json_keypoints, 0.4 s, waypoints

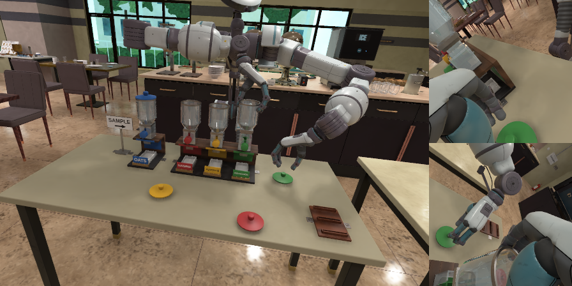R 573 120 1070, 31 -15 -94, 48 88 1, 79, tips 22 8 153, 30 107 154, 6 108 154. L 608 308 839, -2 -5 -100, 25 97 -6, 40, tips 21 -28 153, 30 -88 154, 6 -88 154. Base. Camera 1545 116 1316, -91 -13 -41, -16 98 6
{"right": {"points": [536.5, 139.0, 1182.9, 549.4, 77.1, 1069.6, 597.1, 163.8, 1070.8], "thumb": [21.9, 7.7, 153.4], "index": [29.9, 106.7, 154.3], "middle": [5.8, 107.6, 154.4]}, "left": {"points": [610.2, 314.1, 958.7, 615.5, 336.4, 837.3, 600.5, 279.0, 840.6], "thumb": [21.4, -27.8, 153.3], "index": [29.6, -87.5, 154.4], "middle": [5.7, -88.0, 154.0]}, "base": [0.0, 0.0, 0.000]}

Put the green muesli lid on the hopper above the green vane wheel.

{"right": {"points": [536.2, 138.9, 1182.1, 552.5, 83.4, 1068.9, 593.0, 157.2, 1069.8], "thumb": [22.5, 25.9, 152.6], "index": [29.1, 96.4, 153.9], "middle": [5.9, 100.7, 153.6]}, "left": {"points": [608.3, 314.0, 956.7, 614.2, 336.8, 835.3, 598.9, 279.0, 838.4], "thumb": [21.5, -27.6, 153.3], "index": [29.6, -87.4, 154.7], "middle": [5.7, -88.3, 153.8]}, "base": [-0.2, 0.1, 0.000]}
